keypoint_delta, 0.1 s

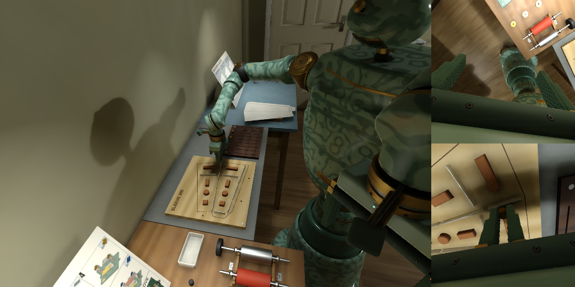R -39 694 794, 0 100 0, 25 0 97, 12. L 176 319 157, 0 100 0, -43 0 90, 110. Base. Camera 762, -5 60 80, 100 8 0

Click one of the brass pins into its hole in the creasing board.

R487501450503499511497499488 L500500500 B500500500
